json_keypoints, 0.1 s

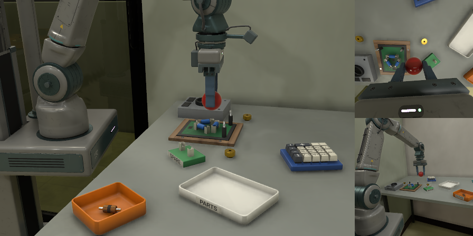R 504 -193 125, 1 -1 -100, -10 -99 1, 46. Camera 511 -1092 396, -9 94 -33, 100 9 -3
{"arm": {"points": [503.1, -191.7, 245.3, 507.1, -160.0, 125.1, 500.5, -225.2, 125.6]}}

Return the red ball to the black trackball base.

{"arm": {"points": [496.5, -144.1, 243.3, 502.2, -112.9, 123.3, 492.1, -174.9, 123.2]}}
